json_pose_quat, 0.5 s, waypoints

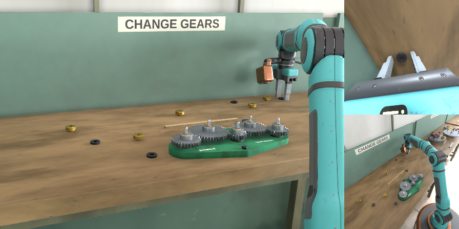R 739 -508 13, 0 0 -100, -98 21 0, 47. Base. Camera -344 660 408, 82 -49 -30, -51 -86 2
{"arm": {"position": [0.739, -0.508, 0.013], "rotation": [0.000, -0.630, 0.776, 0.001], "gripper": 0.047}, "base": [0.000, 0.000, 0.000]}

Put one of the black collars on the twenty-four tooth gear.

{"arm": {"position": [0.739, -0.508, 0.012], "rotation": [0.001, -0.631, 0.776, -0.002], "gripper": 0.016}, "base": [0.001, 0.001, -0.001]}
